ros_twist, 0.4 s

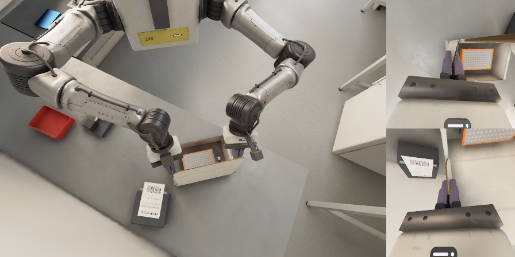R 643 -45 976, 56 8 -83, -17 99 -1, 3. L 636 176 977, 55 -5 -83, -11 -99 -1, 3. Base. Camera 723 7 1570, -32 7 -95, 17 98 1

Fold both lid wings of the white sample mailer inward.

right_twist: {linear: {x: -0.041, y: 0.017, z: -0.025}, angular: {x: 0.08, y: -0.41, z: -0.43}}
right_gripper: {position: 0.005}
left_twist: {linear: {x: -0.040, y: -0.018, z: -0.028}, angular: {x: -0.07, y: -0.44, z: 0.43}}
left_gripper: {position: 0.005}
cmd_vel: {linear: {x: 0.000, y: 0.000}, angular: {z: 0.000}}
